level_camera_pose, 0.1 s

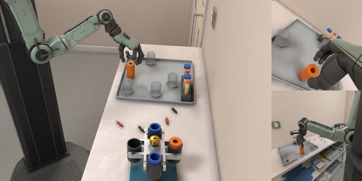R -25 774 1343, 0 100 0, 97 0 -23, 55, tips 19 19 149, 30 93 150, 8 93 149, -13 49 79. Base. Camera 883, 0 58 81, 100 0 0
R494693586500600500597500477055t500500500i500500500m500500500r500500500 B500500500

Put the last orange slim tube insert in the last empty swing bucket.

R494697586500600500597500477055
